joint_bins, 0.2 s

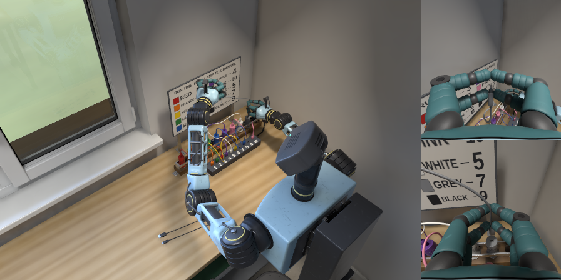R joints 16 34 1 88 37 -25 91, 680 -420 170, 98 -1 -18, -2 -100 -7, 0, tips 19 -5 131, 19 6 132, -19 8 132, -19 -8 132. L joints 63 -9 -26 80 46 -49 78, 626 -139 472, 57 -82 0, -82 -57 0, 0, tips 19 6 108, 19 -7 108, -19 -10 110, -19 11 109. Torso joints 677. Base. Camera -267 610 1294, 55 -45 -70, -64 -77 -2

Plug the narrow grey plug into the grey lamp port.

128 122 132 129 118 122 132 0 128 128 128 128 128 128 128 128 128 128 128 128 128 128 128 128 128 128 128 0 128 128 128 128 128 128 128 128 128 128 128 128 128 128 128 128
